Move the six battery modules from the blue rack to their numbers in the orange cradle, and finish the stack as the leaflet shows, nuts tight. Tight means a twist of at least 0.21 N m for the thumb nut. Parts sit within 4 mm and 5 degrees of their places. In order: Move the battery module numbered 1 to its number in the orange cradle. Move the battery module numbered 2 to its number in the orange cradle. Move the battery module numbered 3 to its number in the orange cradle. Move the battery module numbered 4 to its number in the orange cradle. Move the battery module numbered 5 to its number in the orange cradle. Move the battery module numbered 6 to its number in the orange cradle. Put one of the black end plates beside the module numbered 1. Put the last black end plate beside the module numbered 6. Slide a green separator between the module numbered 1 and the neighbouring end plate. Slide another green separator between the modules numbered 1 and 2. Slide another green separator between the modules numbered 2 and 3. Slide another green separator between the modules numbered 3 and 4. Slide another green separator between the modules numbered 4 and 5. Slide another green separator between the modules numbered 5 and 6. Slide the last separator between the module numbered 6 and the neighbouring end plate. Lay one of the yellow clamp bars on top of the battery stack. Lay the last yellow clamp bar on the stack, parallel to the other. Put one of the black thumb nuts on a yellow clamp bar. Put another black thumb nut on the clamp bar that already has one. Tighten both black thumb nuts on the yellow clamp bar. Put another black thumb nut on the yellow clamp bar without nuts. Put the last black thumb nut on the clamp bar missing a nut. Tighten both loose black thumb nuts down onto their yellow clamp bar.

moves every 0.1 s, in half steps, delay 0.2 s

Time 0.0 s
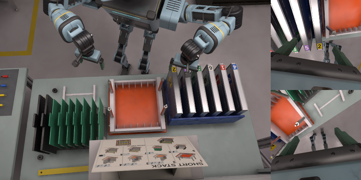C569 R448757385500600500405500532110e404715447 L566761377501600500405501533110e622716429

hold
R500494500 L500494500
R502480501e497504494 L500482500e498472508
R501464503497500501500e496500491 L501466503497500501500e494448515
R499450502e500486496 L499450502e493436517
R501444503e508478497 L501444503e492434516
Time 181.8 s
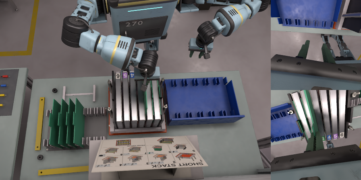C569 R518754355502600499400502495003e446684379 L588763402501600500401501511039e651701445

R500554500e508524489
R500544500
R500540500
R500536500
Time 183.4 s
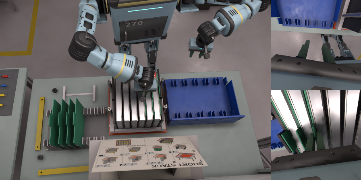C569 R518783355502600499400502495014e450696374 L588763402501600500401501511039e651701445

R500496500
R500478500
R498456499500500500512
R490446497
R480450494
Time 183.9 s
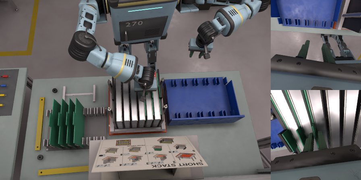C569 R519780355502600499400502495014e449694375 L588763402501600500401501511039e651701445

R461466484
R441484475e452490509
R419496469e438496510
R409498463e428502512
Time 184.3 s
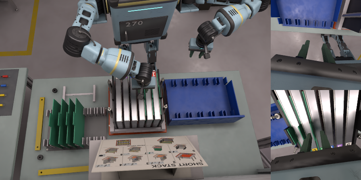C569 R512771352502600499400502495026e441691377 L588763402501600500401501511039e651701445

R402502462e425510513
R399500460e425510517
R399500460e430510522
R401500461e437512521
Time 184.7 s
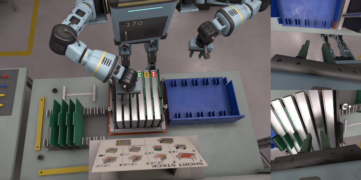C569 R492771345502600499400502495026e425692380 L588763402501600500401501511039e651701445

R401500461
R399502460e438534519
R400498459
R401502461
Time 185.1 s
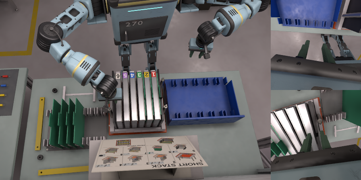C569 R470771336502600499400502495026e411697385 L588763402501600500401501511039e651701445

R401502461
R402500459
R403500460e477510513
R406502464500498500500e484508509
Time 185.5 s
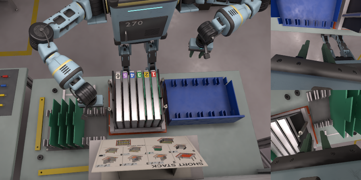C569 R448771327501600499400501495026e402702389 L588763402501600500401501511039e651701445

R417500468
R434500474499500502500
R459510483
R478518491
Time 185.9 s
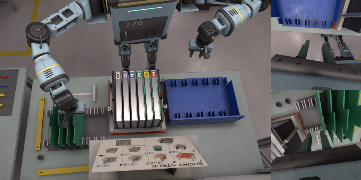C569 R429772320501600499400501494026e399704391 L588763402501600500401501511039e650701445

R493514496
R498504499
hold
hold
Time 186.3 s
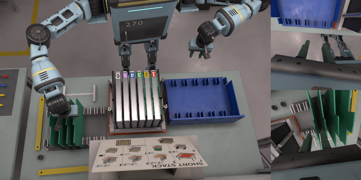C569 R425774318500600499400500494026e399706390 L588763402501600500401501511039e650701445

R500514500
R500530500
R500542500501500498500
R501542498
R502538501
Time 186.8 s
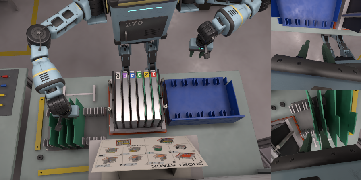C569 R425778318500600499400500494026e399708390 L588763402501600500401501511039e650701445

R502528501e504504497
R500514500
R500504500
hold
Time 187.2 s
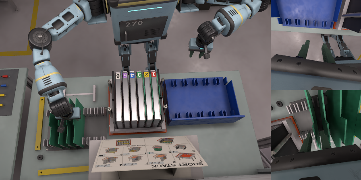C569 R425786319501600499400501494026e400710389 L588763402501600500401501511039e650701445

R500500500500500500474
hold
hold
hold
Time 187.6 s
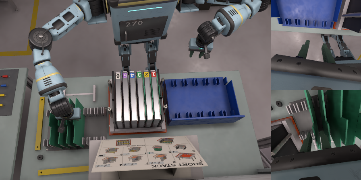C569 R425786319501600499400501494014e400710389 L588763402501600500401501511039e650701445

R500498500
R500484504
R500468509e484500514
R499450511
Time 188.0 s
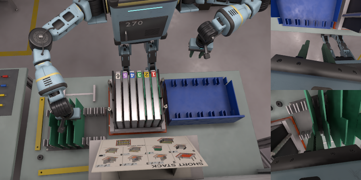C569 R425786319501600499400501494003e399710389 L588763402501600500401501511039e650701445

R499442511
R499420511
R500406513
R499396520
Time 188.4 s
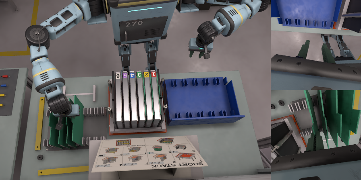C569 R425774321501600499400501495003e396707393 L588763402501600500401501511039e651701445

R497394528e486460527
R497396535e484462530
R499396540e484466530
R498398542e489462530
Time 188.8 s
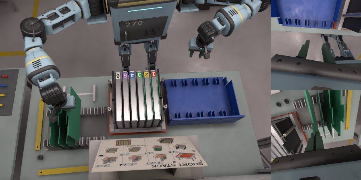C569 R424752326501600499400501495003e393699398 L588763402501600500401501511039e651701445

R498396542e493458530
R501396541e497460528
R505404541499500502500
R520422535
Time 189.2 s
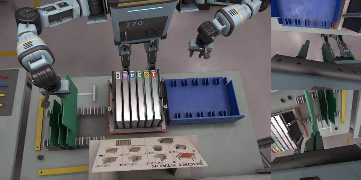C569 R424730335501600499400501495003e391691404 L588763402501600500401501511039e650701445

R540438532
R566460526
R585478520e530472486
R602492517e537472481
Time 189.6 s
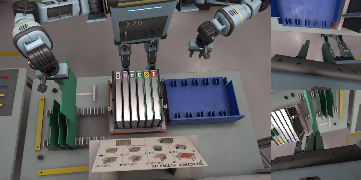C569 R430715343501600498400500495003e393685405 L587763402501600500401501511039e650701445

R607496516e543472478
R611500518e550472474
R611500518e557470473
R610500515e561472474
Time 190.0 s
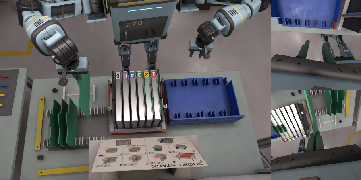C569 R452713346501600498400501495003e403679401 L588763402501600500401501511039e650701445

R610496515e566474474
R609500517e569476476
R609502517e574480476
R605496515e576480481
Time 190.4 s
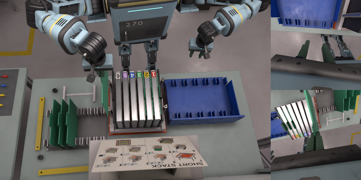C569 R476713350501600499400501494003e417673395 L588763402501600500401501511039e651701445

R603502516e579482483
R586510513
R565520509
R543530504
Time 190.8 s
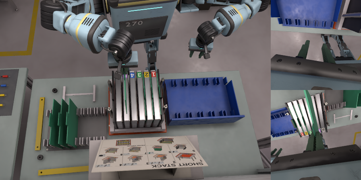C569 R498714353501600499400501494003e433670391 L588763402501600500401501511039e651701445

R526540502e517520480
R515542501e508522481
R511538501e505516487
R504520502e500506496
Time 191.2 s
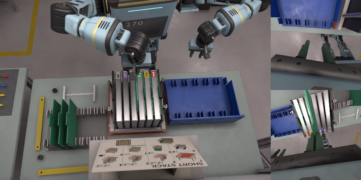C569 R507721354501600499400501494003e437673387 L588763402501600500401501511039e651701445

hold
R500498500
hold
R500500500
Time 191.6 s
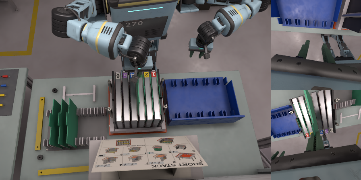C569 R508725354501600499400501494003e437674386 L588763402501600500401501511039e651701445

hold
R499502502
R499510502
R499518502
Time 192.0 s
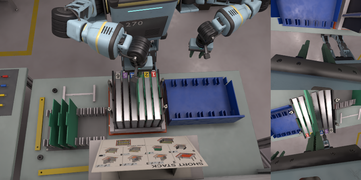C569 R508725354501600499400501494003e437674386 L588763402501600500401501511039e651701445

R500520500
R500520500
R500520500
R500520500
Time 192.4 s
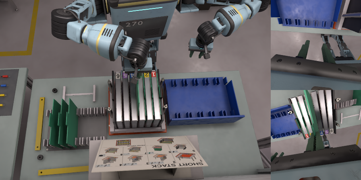C569 R508729354502600499400501494003e436676385 L588763402501600500401501511039e651701445

R500518500
R500524500
R500534500e497508496
R500550500e497514492
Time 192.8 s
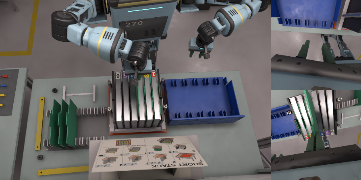C569 R508734354502600499400502494003e436678384 L588763402501600500401501511039e651701445

R500568500e499524486
R500590500e499534481
R500594500e503536481
R500592500e505536482
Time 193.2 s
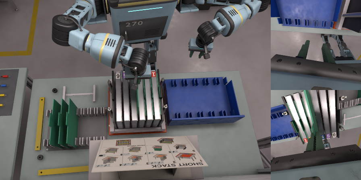C569 R508749354502600499400502494003e436683381 L588763402501600500401501511039e651701445

R499580502
R500560500
R500548500
R502540501
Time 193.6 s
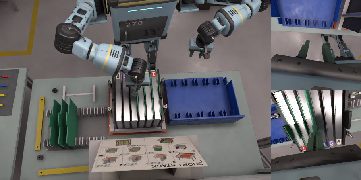C569 R508766354502600499400502494003e437690378 L588763402501600500401501511039e650701445

R500536500
R499538502
R500540500e507514495
R500540500e508514493
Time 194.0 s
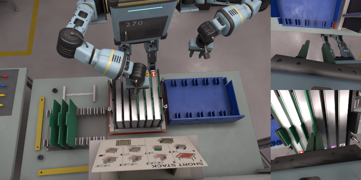C569 R508775354502600499400502494003e438695376 L588763402501600500401501511039e650701445

R500536500e508516493
R498530499e505516494
R501510498
hold
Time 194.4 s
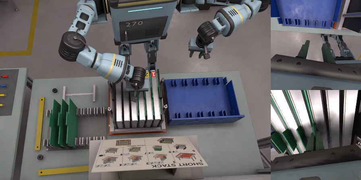C569 R508783354502600499400502494003e439698374 L588763402501600500401501511039e651701445

hold
hold
R500500500500500500511
hold
hold
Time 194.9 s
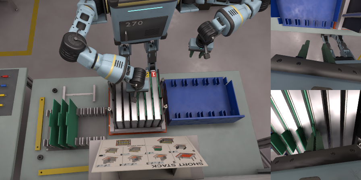C569 R508784354501600500400501494004e439699374 L588763402501600500401501511039e651701445

hold
R500488500
R500466500
R496450500498500499512
R486448497
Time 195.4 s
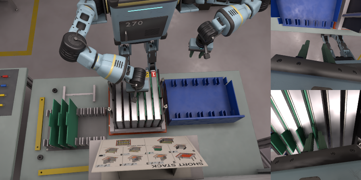C569 R508782354502600500400502494014e439697375 L588763402501600500401501511039e650701445

R470458489
R454474480e461488513
R433490472e450496514
R416498467e437504517
